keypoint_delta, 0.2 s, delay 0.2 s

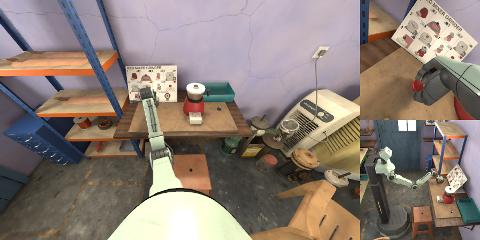R -202 593 669, 0 100 2, -5 -2 100, 32, tips 19 29 149, 31 81 150, 8 80 150, -13 48 73. Base. Head 0 46. Camera 665, 0 72 69, 100 0 0

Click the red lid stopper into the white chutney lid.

R560432514497499515501499485t502516496i499491498m500493498r500501496 B500500500 E499500
